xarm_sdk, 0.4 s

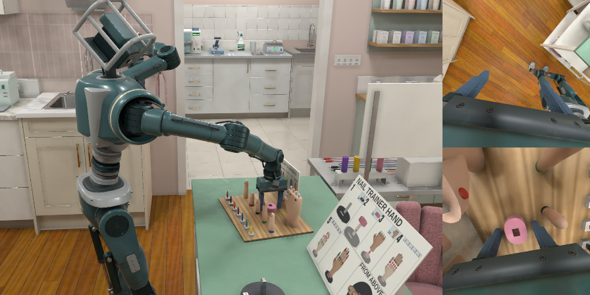R 535 -300 21, 0 1 -100, -97 24 0, 64. L 294 494 376, 0 0 -100, 0 -100 0, 110. Base. Camera -385 -1530 801, 46 82 -33, 87 -49 1
right.set_servo_cartesian([534.7, -299.7, 20.6, 179.8, 0.7, -104.0])
right.set_gripper_position(493)
left.set_servo_cartesian([294.0, 494.3, 376.5, -180.0, 0.0, -0.1])
left.set_gripper_position(850)
base.move(0.0, 0.0, 0.0)

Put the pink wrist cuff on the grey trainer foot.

right.set_servo_cartesian([534.7, -299.8, 20.8, 179.8, 0.7, -104.2])
right.set_gripper_position(89)
left.set_servo_cartesian([294.1, 494.3, 376.4, -180.0, 0.0, -0.1])
base.move(-0.1, -0.2, 0.0)
